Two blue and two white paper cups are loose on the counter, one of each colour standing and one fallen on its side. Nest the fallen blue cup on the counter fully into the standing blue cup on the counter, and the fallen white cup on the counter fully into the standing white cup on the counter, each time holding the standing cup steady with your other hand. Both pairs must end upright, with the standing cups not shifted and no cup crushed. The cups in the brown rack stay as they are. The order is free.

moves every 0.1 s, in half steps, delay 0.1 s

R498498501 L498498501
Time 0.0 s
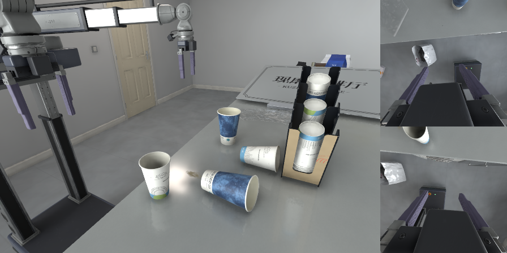C524 R416541359500600500451500413080e394478371 L495541478500600500451500413080e470478481

R506498498500498494500 L507498488499500496500
R519498494498494486500 L518498470499498490500
R533496490498488478500 L532496447499498482500
R545492489496486472500 L541494429497498476500
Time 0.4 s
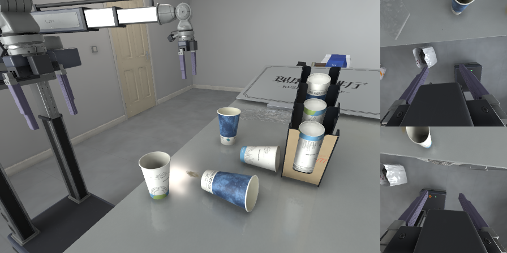C524 R420541358509600499455503411080e393478371 L499541472507600499452503413080e469478477

R549488490495484468500 L547490419494496475500
R552482491494484466500 L547488419494496473500
R550478493496484466500 L547484419494496473500
R548472494496484466500 L545480420494498473500
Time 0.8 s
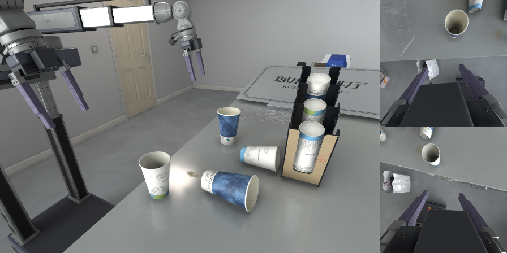C524 R430538356529596498465508407080e390478370 L507539457523597497454508411080e469478467

R547468496494484464500 L546478417494498473500
R546464499494484464500 L544476418494498473500
R544460501494486466500 L543472420494498473500
R544456501494486466500 L543468420494498473500
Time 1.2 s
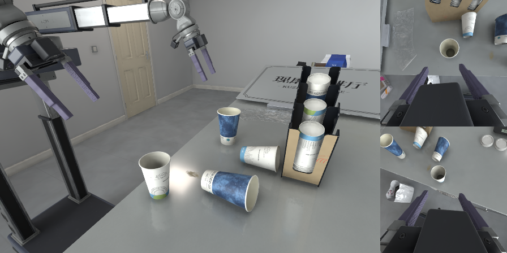C524 R440532356552586499479512403080e387478369 L517535440542591493458513410080e468478454

R543452504494486464500 L542466417493498471500
R539448505494486464500 L540464417493498471500
R537444506492488465500 L537460416491498471500
R536440508492488465500 L536458416492500473500
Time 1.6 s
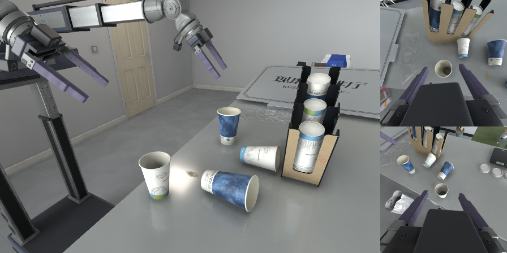C524 R450521356573568502493510401080e383478369 L527528420561578490463517409080e466478438

R534436511491488463500 L536454416491500471500
R531434512491488463500 L536452416491500471500
R527436513492490465500 L532454419492500473500
R522440512493492469500 L528456427493502475500
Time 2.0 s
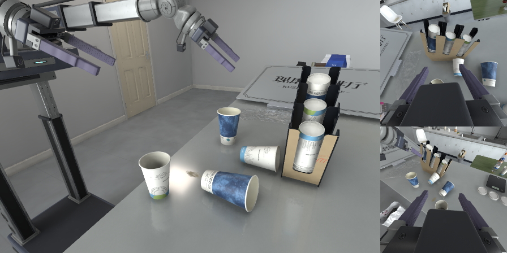C524 R457509359587548504503504400080e381478369 L534519402575565486466518408080e466478424

R517448509494494475500 L522462439494502479500
R511458507496496480500 L513470454495502485500
R506472505498498486500 L506480471497502490500
R501486504
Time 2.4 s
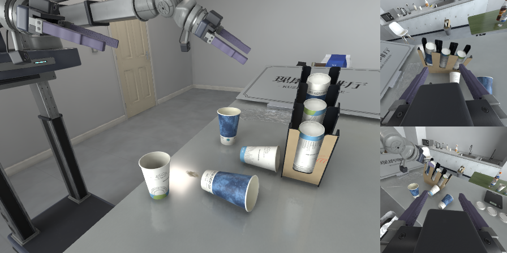C524 R460501360593535506506500400080e380478370 L538513392581555482467519407080e466478417

hold
L499496502
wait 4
L499496502
hold
hold
hold
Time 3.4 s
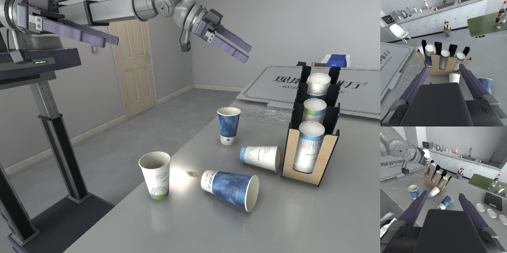C524 R460500360594535506506500400080e380478370 L538513392582555482467519407080e466478417

R498500501 L498500501500500500500
R498506501e500510500 L498506501e498510501
R498516501e500518500 L498514501e498518501
R498526501e500528500 L498524501e500528500
R499534502e500536500 L498534501e500536500
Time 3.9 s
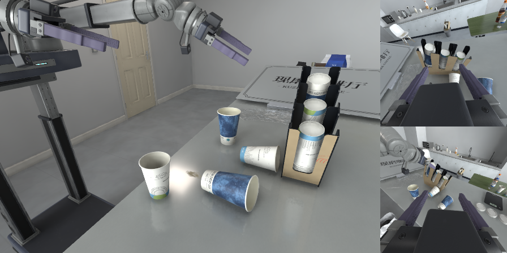C524 R460503360594535506506500400080e380480370 L538515392582555482467519407080e465480417

R499542502e500542500 L498542501e500542500
R498550501e502546499 L498550501e502546499
R498558501e504546499 L498556501e506546498
R498554501e502546499 L501552502e504546499
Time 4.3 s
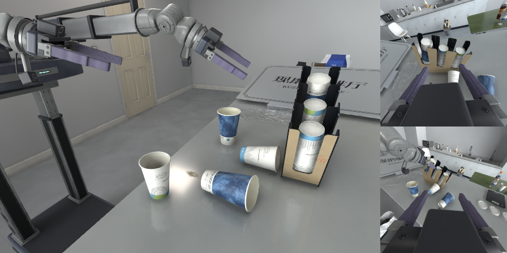C524 R460512360593535506506500400080e380489370 L538525392581555482467519407080e466489417

R499550502e502546499 L499550502e502546499
R498548501e500546500 L498548501e500546500
R498550501e502546499 L498550501e502546499
R498550501e501546498 L498550501e502546499
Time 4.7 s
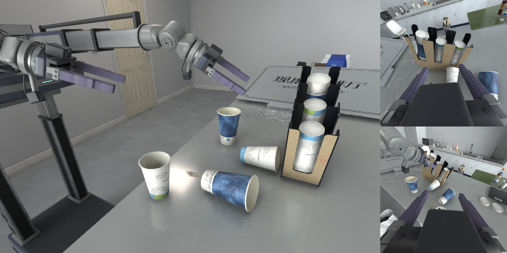C524 R460523360593536506506500400080e380499370 L538535392581556482467519407080e466499417

R498548501e502546499 L499548502e500546500
R498548501e502546499 L498548501e500546500
R498548501e502546499 L500548500e502546499
R500550500e502546499 L500548500e502546499
